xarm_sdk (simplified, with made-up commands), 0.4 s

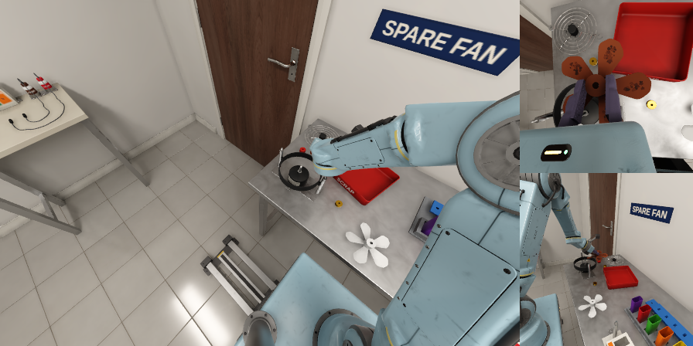R 471 312 175, 75 7 -66, 8 -100 -1, 28. Camera -7 232 661, 42 38 -83, 67 -74 0
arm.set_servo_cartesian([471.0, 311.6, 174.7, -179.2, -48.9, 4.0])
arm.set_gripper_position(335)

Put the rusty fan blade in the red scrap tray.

arm.set_servo_cartesian([542.9, 235.1, 148.0, -179.3, -48.8, -1.2])
arm.set_gripper_position(0)
